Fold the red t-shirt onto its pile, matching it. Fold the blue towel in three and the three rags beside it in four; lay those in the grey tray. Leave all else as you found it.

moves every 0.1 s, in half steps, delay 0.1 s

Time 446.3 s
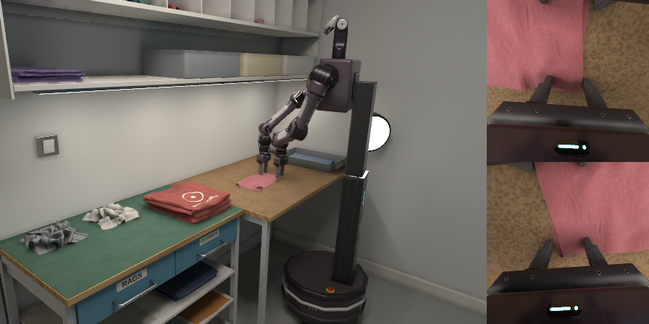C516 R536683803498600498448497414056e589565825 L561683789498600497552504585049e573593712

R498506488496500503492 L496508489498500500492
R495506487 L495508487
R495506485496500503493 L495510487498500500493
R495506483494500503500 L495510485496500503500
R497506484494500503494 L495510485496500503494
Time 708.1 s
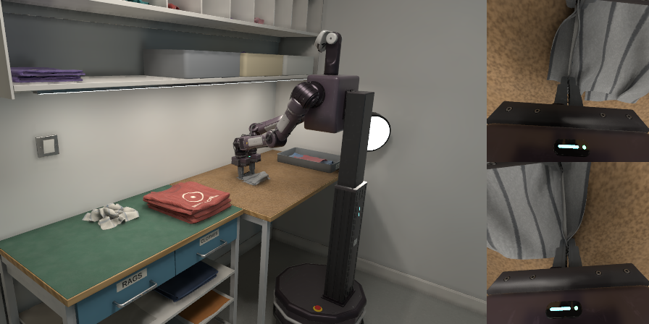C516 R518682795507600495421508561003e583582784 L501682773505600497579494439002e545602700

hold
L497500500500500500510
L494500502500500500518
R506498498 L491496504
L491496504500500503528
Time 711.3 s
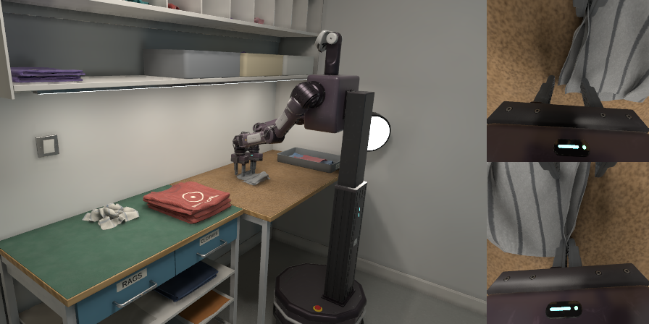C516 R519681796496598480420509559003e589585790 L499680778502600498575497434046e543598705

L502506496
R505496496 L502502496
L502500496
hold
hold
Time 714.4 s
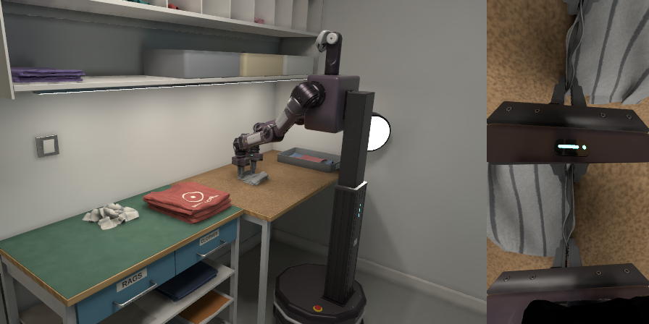C516 R519681796496598480420509559003e589585790 L501683776505600495575493434009e542597706

L511514487499500498497
L511514485
L513514483
hold
L511514485499500498497
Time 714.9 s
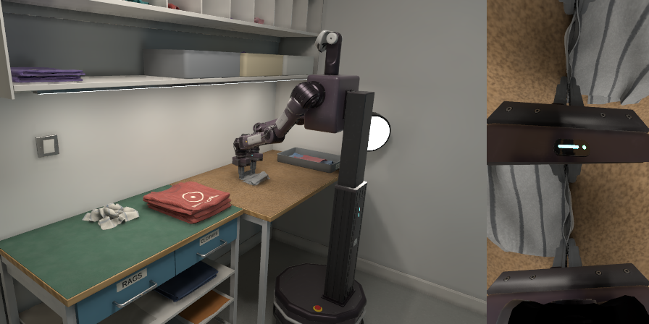C516 R519681796496598480420509559003e589585790 L502683775505600495575493434003e543598704

hold
hold
L509516489498500497500
hold
hold
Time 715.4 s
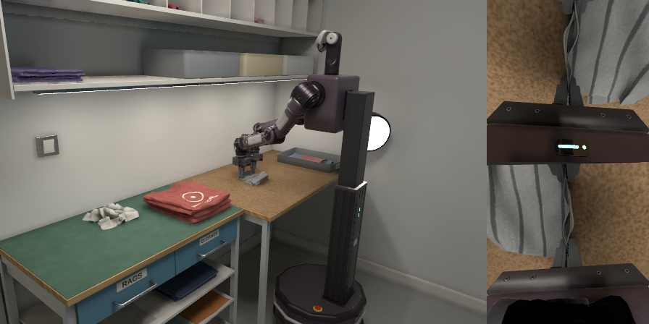C516 R519681796496598480420509559003e589585790 L502683775505600495575493434003e543598704

R502492496503500500500 L511506487502498499500
R502484496504500502500 L511496487503496500500
R505478496508502504500 L507480490506494501500
R505474494511502505500 L505464494510492503500
R509468491515502507500 L505454494512492506500
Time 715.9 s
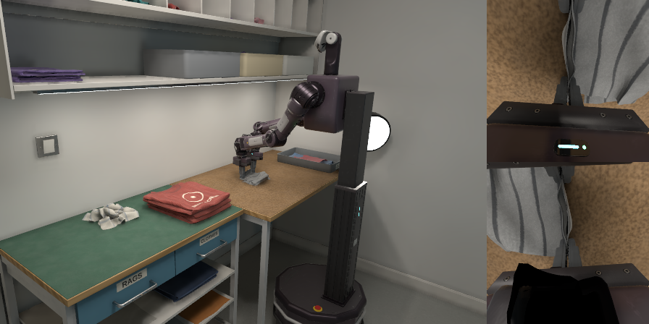C516 R519679796495598483420506560003e594588793 L503681774505600497577494436003e546602700

R510462490516500508500 L507452490513492508500
R513458488516500508500 L511452487516494508500
R512456486517500510500 L515454487517496510500
R514456485518500512500 L517456486518496512500
R518456484517500513500 L517458483517496513500
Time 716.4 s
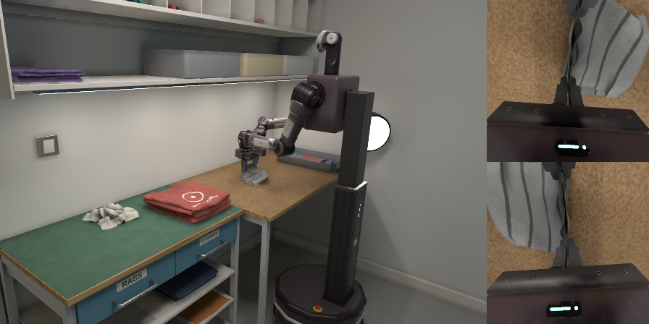C516 R521668793487599498421490560003e606594797 L505669772498599511580509441003e555611689

R522458482515498511500 L520458483515496511500
R522460482514498509500 L523460481514496509500
R522460482513498511500 L525462480513496511500
R523462481513498511500 L525462480513494511500
R523462481513498511500 L525460480514494512500
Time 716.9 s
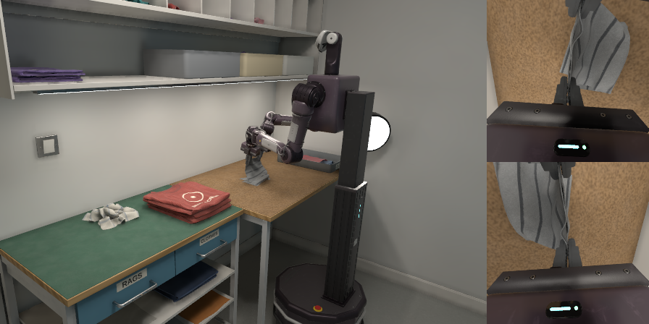C516 R527657789476596512422473557003e615597800 L511657767486596525581525447003e564617675

R523462481513498511500e517494513 L525460480514496512500
R526464479513498511500e512486521 L526464479513496511500
R529468479513498511500e511486519 L530470476511494509500
R532476477509498509500e514490517 L533478474509496509500
R535482473506498508500e518490514 L537482473507496510500
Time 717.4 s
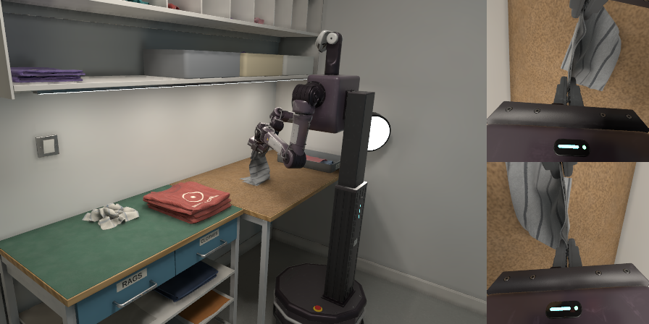C516 R534647783466591523425459551003e621595804 L518647761475590536580540455003e564618660

R536486471507496510500e521490515 L539484472507496510500
R536486471507496510500e517488517 L539484472507496510500
R537488473506498508500e513488515 L540486474506496508500
R537492473506498508500e514490512 L540490474506496508500
R537500473505498506500e519498509 L540502474505496506500
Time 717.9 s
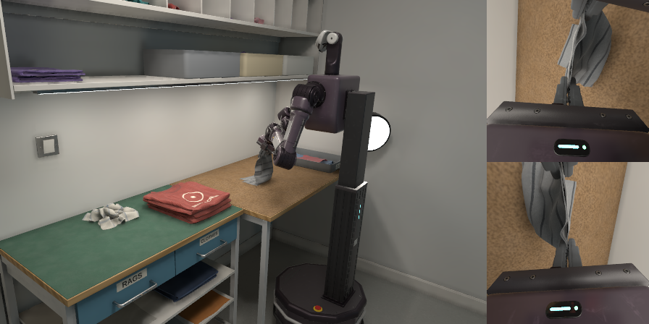C516 R543643776457586528427449546003e626592808 L528643754466585540578550461003e549611643

R537510473505498506500e532500507 L540512474502496506500
R537514473505498506500 L543516474504498505500
R539516472504498505500 L545518473504498505500
R537518473502498506500 L545522473502498503500
R536522474502498506500 L540524474501498504500
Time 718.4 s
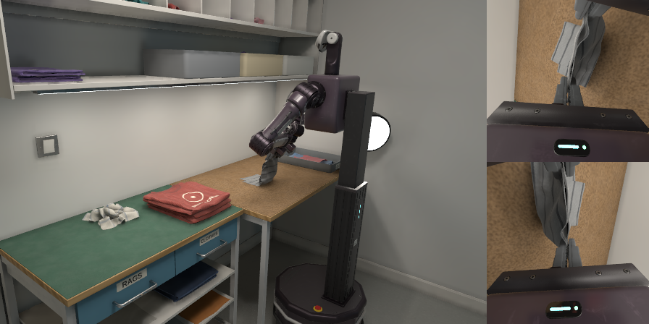C516 R553646769452582531430443543003e633590811 L539646747459581542576556466003e521595644

R534526478 L540530474501498504500
R532530479501498502500 L536532474
R529528482501498502500 L531530478500500503500
R524524485501498502500 L528526480500498503500
R519518489501498502500 L519518486501498502500
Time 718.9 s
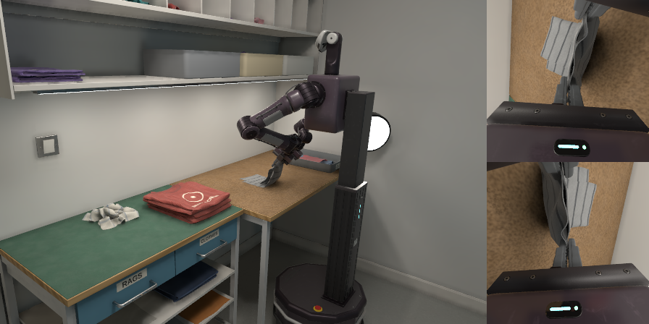C516 R561653763448580531432440541003e620575818 L548653740456579543574559468003e508581664

R514512492 L515512489
hold
R503502498
L503498498
hold
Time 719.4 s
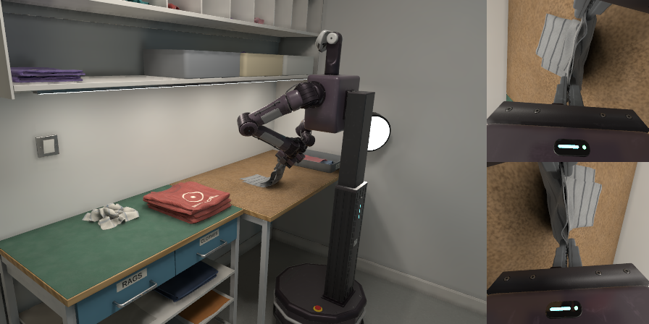C516 R564656761447579531432439540003e614571818 L550656739455578543574559469003e507580671

hold
hold
R500500500 L502500499
L500500500
hold
hold
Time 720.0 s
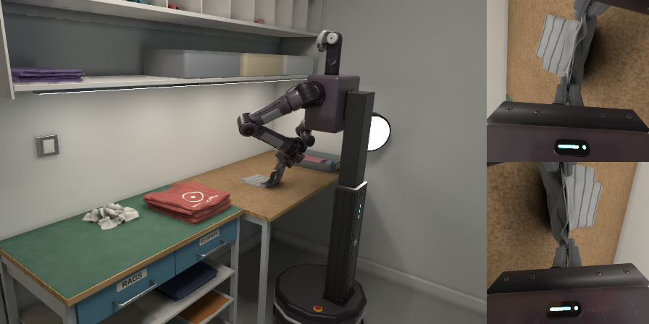C516 R564656762447579531432439540003e613571818 L550656739455579543574559469003e507580671

hold
B495500500
B483500500
L505498496501500502500 B468499500
B458499499
B458499499
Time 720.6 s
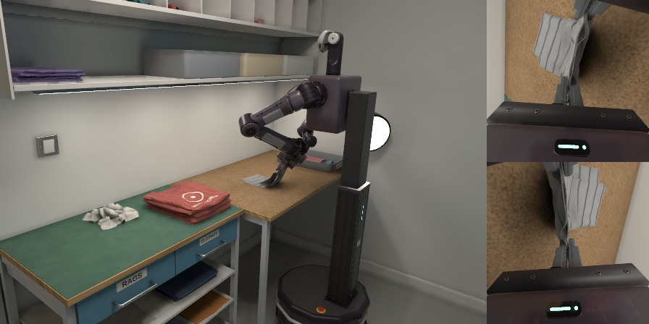C516 R569657758448580531431440540003e619571814 L555657735455579542575559469003e513580668

R503498498501500502500 B468499500
B485499500
hold
hold
R494502505
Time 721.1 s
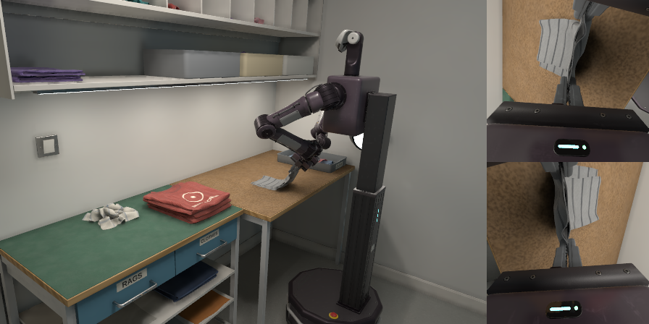C516 R582656749447579531432438540003e630571806 L569656726454578543574560469003e525580659

L506498495
hold
hold
hold
hold
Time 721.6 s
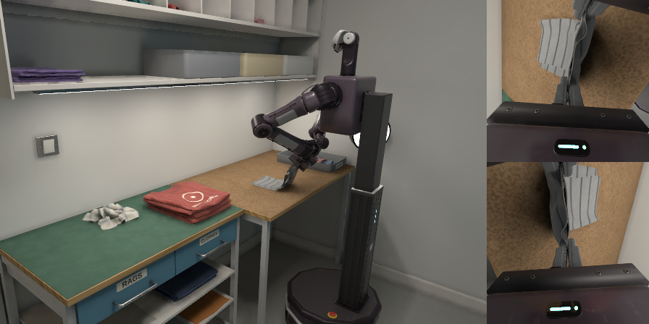C516 R581656750447579531432439540003e630571806 L568656727455578543574560469003e524579661

hold
hold
hold
hold
hold
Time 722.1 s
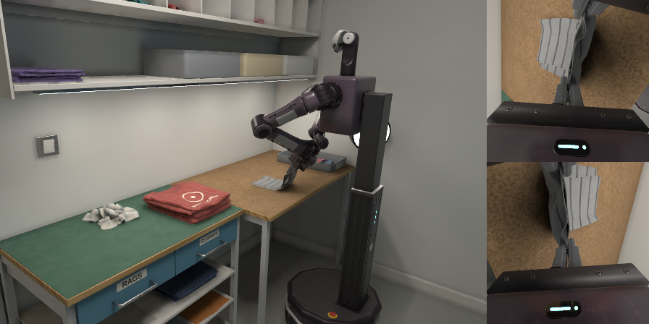C516 R581656750447579531432439540003e630571806 L567657727455578543574560469003e524580660

R497500502 L497500502
R489502505499500498500 L490502507499502498500
R481504508498500497500 L484504509498502497500
R478506514496502495500 L478506511499502496500
R473508514495502494500 L473506517498502494500
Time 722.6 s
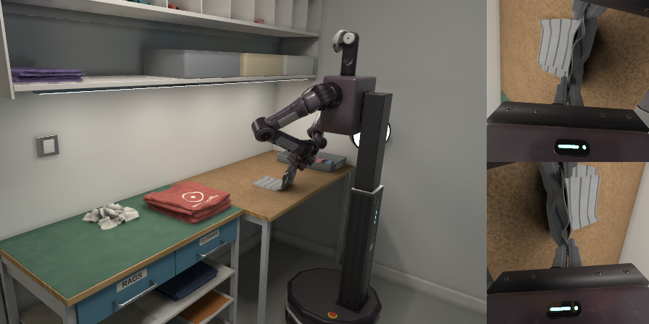C516 R579657752448580531431440540003e631571806 L565657729456579542575558468003e526583653

R470508517497500492500 L470508519496502495500
R468508518496500495500 L468508518496502495500
R470508519496502495500 L470506519498504494500
R468508518495502494500 L468510518496504495500
R472512516493502493500 L468510518495502496500
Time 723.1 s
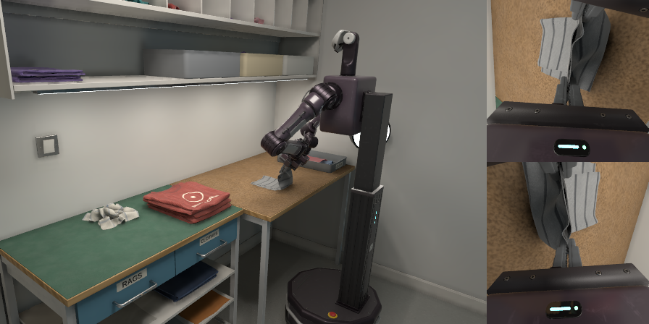C516 R570660757454584528428446544003e633573807 L557660734462583540577553464003e538595633

R473514517493500493500 L471510518494502495500
R473512517494500495500 L470512517493502493500
R472512516492500496500 L470514517493502493500
R472512516491502494500e486492498 L470514517494502495500
R472514516491502494500 L471512518494502495500
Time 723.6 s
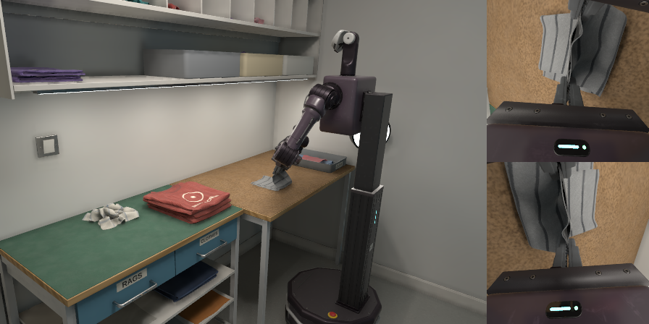C516 R562664762459588522425453548003e632572806 L548664739468588535579545458003e552605631

R472514516493500493500 L471512518491502494500
R475516516493500493500 L470514517491502494500
R475516516493502493500 L472516516494502495500
R475516516494502495500 L473516517494502495500
R476516515494500495500 L473516517494502495500
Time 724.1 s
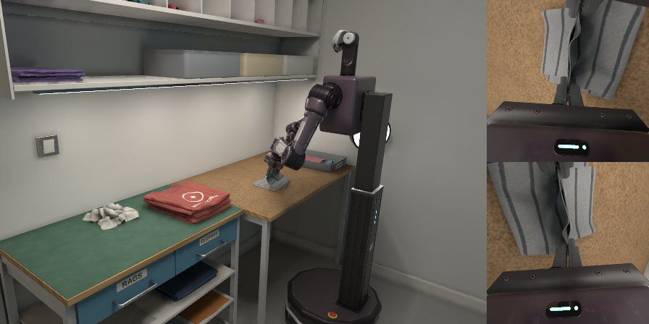C516 R554668767465592516423462552003e628572805 L540668744474592529580538454003e560611639

R478514511492500496500 L478514514494502495500
R483512510495500496500 L481512511495502496500
R487508507496500498500 L486506508496502498500
R491504504496500498500 L492504503498502497500
L497502500499500498500
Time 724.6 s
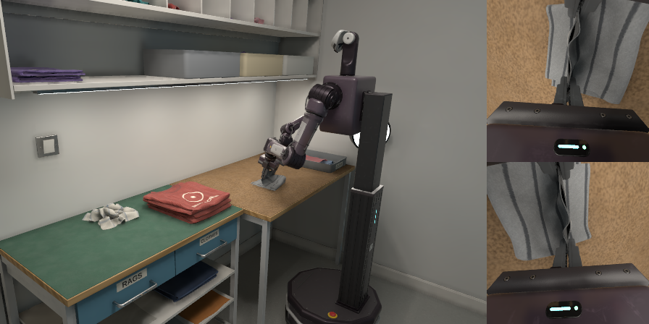C516 R548672770469594511422468554003e625573803 L533672748478594525581532450003e562613648

hold
L502498499
R502500499
hold
R500502500 L500502500
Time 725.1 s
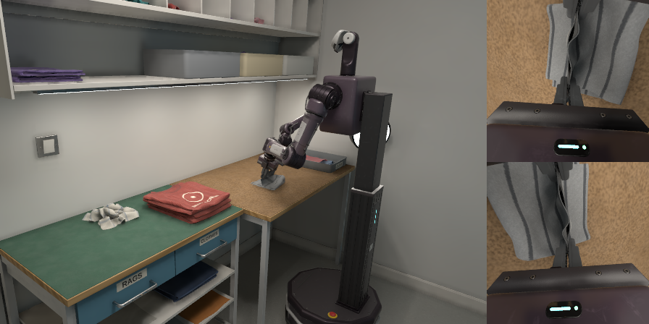C516 R547673771469595510422469554003e625573803 L533673748479595524581531450003e562613649

R498504501500500497500 L498504501499500498500
R495508504 L496508501498498497500
R494510505499498496500 L494512502
R494514505 L494514505496500498500
R492514506498498497500 L492514506496498498500
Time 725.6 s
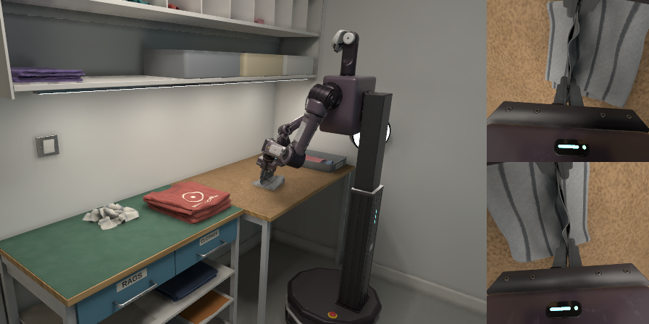C516 R546675772472596509421471554003e623574802 L532675749480595522582529450003e562613651

R490514507499498496500 L494514505498498497500
R490514507499496496500 L494514505498498497500
R494512505 L494512505498498497500
R495510504499498498500 L495510504
R497508502 L497506502499500498500
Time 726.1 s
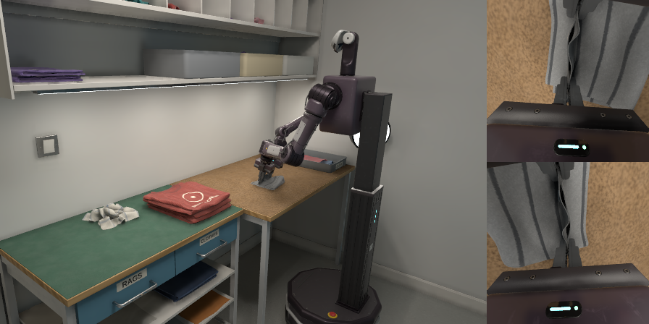C516 R543679774475596507419475552003e620575799 L529679751483597519583525451003e561613656

R498504501500500497500 L498504501
hold
hold
hold
R499498498500500500510 L499498498500500500510
R496498501500500500512 L496498501500500500512
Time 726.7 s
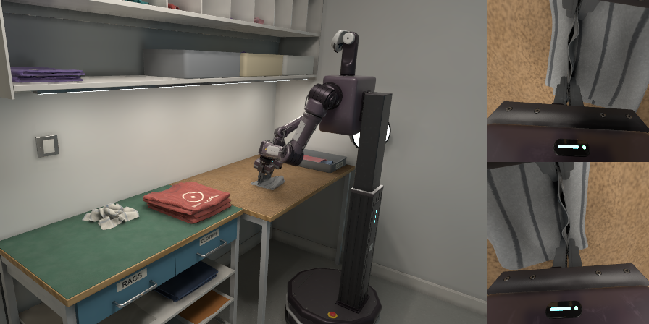C516 R543680774476597507418476552003e619576798 L529680751483597519584524451003e561612657

R495498504 L495496504
R495496504500500500515 L495496504500500500515
R494496502 L496496501
R494496502500500500509 L496496501500500500509
R495496504 L494496502
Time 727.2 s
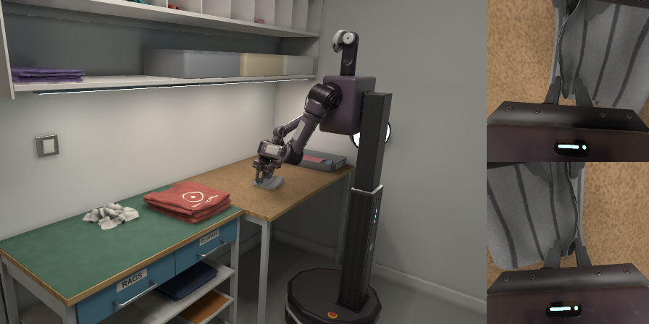C516 R541680775476597507418476552023e618576797 L527680752483597519584524451023e561612659

R494496505500500500509e490492497 L492496503500500500509
R494496505 L494496505
R494494505500500500509 L494496505500498500509
R495496504 L492496503
R492496503500500500504 L492496503500500500503
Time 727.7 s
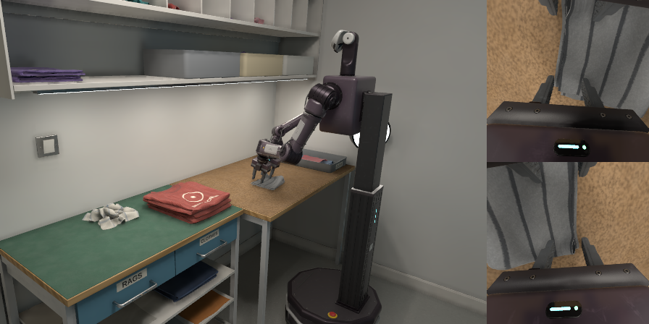C516 R539679777476597507418476552050e616574797 L525679754483597519584524451051e560612661

R494496502 L494496502
L497496502
R501494502 L497494500
R501488502 L499488498
R501482502 L500482497
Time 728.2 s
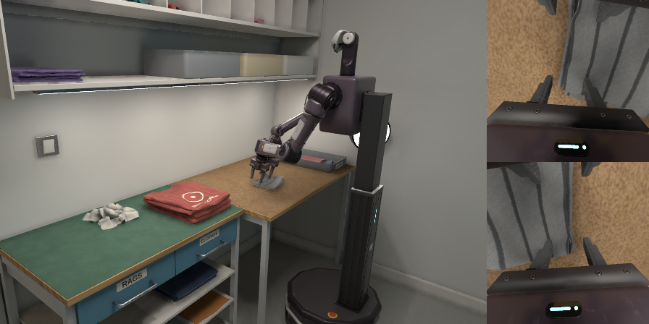C516 R537678777476597507418476552054e615574796 L523678755483597518584524451054e559611662

R503478500 L502480496
R503474500 L501476494
R503474500 L502476496
R504484499 L502482499
hold
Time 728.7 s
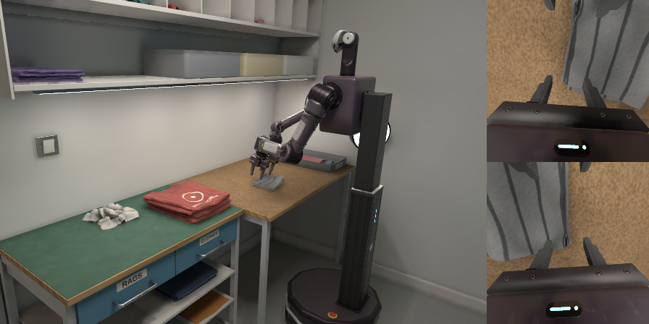C516 R537673778476597507418476552054e616572799 L523673754483597519584524451054e561612662

hold
hold
R508496494 L507496493
R516492488500498500496 L517492485498500501496
R525488484502498499500 L526488481
